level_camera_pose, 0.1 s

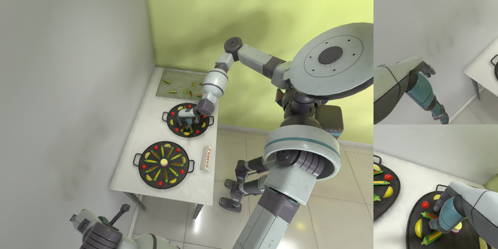R 8 1023 702, -8 99 -10, -85 -2 52, 15, tips 21 31 153, 24 79 155, 9 54 86. L -302 775 70, 0 100 0, 93 0 -37, 119, tips 21 13 152, 30 -130 154, 6 -130 154. Base. Camera 1925, 3 82 57, 100 -3 0
R502756425492599490415498552015t500500500i500500500m500500500 L425694268500600500593500463119t500500500i500500500m500500500 B500500500

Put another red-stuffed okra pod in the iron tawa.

R504749431492599490417498556011t500505500i499502500m500500503
